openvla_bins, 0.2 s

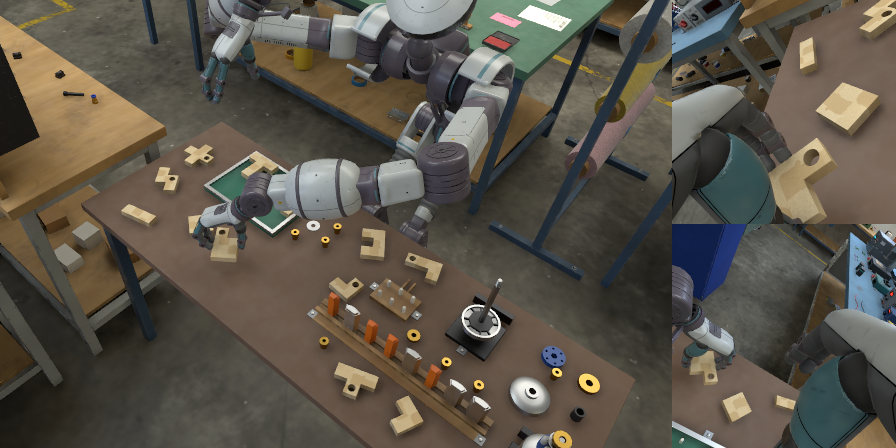R -261 -360 1415, -6 67 74, -64 54 -55, 119, tips 21 -14 152, 30 130 154, 6 130 155. L -313 48 1510, -6 67 74, 99 12 -3, 64, tips 21 -8 154, 30 -93 155, 6 -92 154. Base. Camera 1243, 6 -68 -73

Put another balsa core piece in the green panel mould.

128 128 128 128 128 128 255 128 128 128 128 128 128 128 128 128 142 108 135 129 108 107 104 128 128 128 128 128 128 128 128 128 128 128 128
